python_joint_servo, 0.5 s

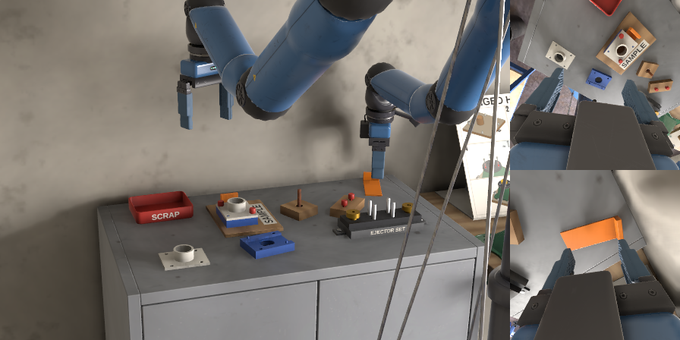R joints 26 29 62 -2 -87 -65, 566 -460 956, 4 -6 -100, 63 -77 7, 70. L joints -20 46 68 0 -114 20, 639 12 1157, 0 0 -100, 0 -100 0, 94. Torso joints 845. Base. Camera -636 1055 1639, 69 -64 -34, -68 -74 0
right.servo_j([0.452, 0.511, 1.081, -0.035, -1.525, -1.133])
right.gripper.move(0.070)
left.servo_j([-0.350, 0.811, 1.180, -0.001, -1.990, 0.349])
left.gripper.move(0.094)
torso.move(0.845)
base.move(0.000, 0.000, 0.000)

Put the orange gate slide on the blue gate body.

right.servo_j([0.445, 0.533, 1.033, -0.041, -1.469, -1.204])
left.servo_j([-0.350, 0.814, 1.173, 0.000, -1.988, 0.349])
